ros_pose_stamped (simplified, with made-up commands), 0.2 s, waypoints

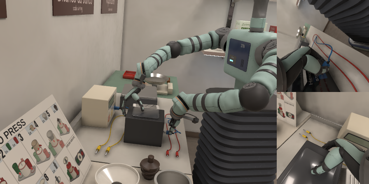R 581 70 125, -25 55 -80, 87 -22 -43, 70, tips 12 -2 104, 18 81 105, 3 81 106. L 410 115 48, 24 -2 -97, 29 96 5, 5, tips 12 -27 105, 13 -52 105, 6 -38 53. Base. Camera 759 1120 574, -17 -93 -31, -98 15 8
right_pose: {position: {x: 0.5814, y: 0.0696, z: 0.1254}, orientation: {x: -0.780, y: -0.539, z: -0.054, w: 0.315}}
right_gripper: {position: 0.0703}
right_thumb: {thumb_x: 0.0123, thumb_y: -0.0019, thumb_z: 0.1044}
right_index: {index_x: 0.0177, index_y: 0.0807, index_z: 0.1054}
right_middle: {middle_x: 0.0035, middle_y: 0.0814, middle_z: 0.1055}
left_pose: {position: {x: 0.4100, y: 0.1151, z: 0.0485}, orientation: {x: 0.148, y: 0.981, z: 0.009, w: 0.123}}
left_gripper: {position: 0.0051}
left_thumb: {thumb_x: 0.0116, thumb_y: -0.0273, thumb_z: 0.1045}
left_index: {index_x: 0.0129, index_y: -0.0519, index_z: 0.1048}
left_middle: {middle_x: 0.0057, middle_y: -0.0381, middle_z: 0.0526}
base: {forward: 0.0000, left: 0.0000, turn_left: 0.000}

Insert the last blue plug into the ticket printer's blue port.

right_pose: {position: {x: 0.5811, y: 0.0698, z: 0.1251}, orientation: {x: -0.780, y: -0.538, z: -0.054, w: 0.316}}
right_gripper: {position: 0.0690}
right_thumb: {thumb_x: 0.0124, thumb_y: -0.0015, thumb_z: 0.1050}
right_index: {index_x: 0.0177, index_y: 0.0810, index_z: 0.1059}
right_middle: {middle_x: 0.0035, middle_y: 0.0775, middle_z: 0.1055}
left_pose: {position: {x: 0.4113, y: 0.1148, z: 0.0478}, orientation: {x: 0.135, y: 0.984, z: 0.005, w: 0.121}}
left_gripper: {position: 0.0000}
left_thumb: {thumb_x: 0.0122, thumb_y: -0.0372, thumb_z: 0.1016}
left_index: {index_x: 0.0144, index_y: -0.0421, index_z: 0.1016}
left_middle: {middle_x: 0.0057, middle_y: -0.0381, middle_z: 0.0531}
